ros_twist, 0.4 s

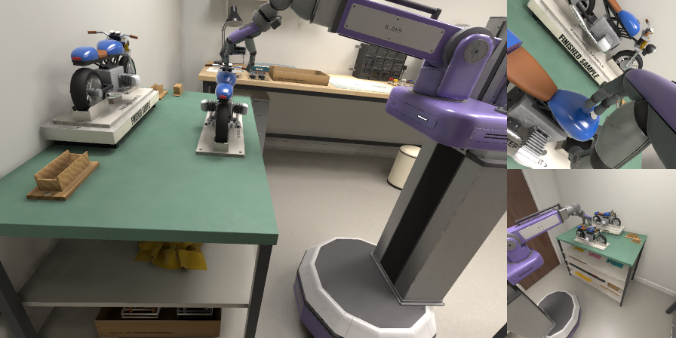R 664 -132 1077, 0 -18 -98, 100 -1 0, 54, tips 15 13 122, 24 82 123, 6 82 123, -9 31 78, -18 32 70. Base. Camera 681 779 1201, -11 -87 -48, -99 6 11

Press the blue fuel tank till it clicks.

twist: {linear: {x: -0.004, y: 0.001, z: -0.043}, angular: {x: 0.00, y: 0.00, z: 0.00}}
gripper: {position: 0.055}
thumb: {thumb_x: 0.000, thumb_y: 0.000, thumb_z: 0.000}
index: {index_x: 0.000, index_y: 0.000, index_z: 0.000}
middle: {middle_x: 0.000, middle_y: 0.000, middle_z: 0.000}
ring: {ring_x: 0.000, ring_y: 0.000, ring_z: 0.000}
little: {little_x: 0.000, little_y: 0.000, little_z: 0.000}
cmd_vel: {linear: {x: 0.000, y: 0.000}, angular: {z: 0.000}}
